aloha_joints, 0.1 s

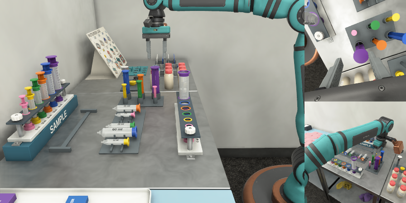R joints 42 6 83 6 93 79, 561 -414 205, 6 10 -99, 86 -50 0, 54. Camera 941 641 430, -29 -88 -36, -94 33 -4
[0.730, 0.098, 1.440, 0.110, 1.622, 1.373, 0.49]

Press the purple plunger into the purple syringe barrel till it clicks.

[0.708, 0.112, 1.429, 0.007, 1.596, 1.382, 0.49]
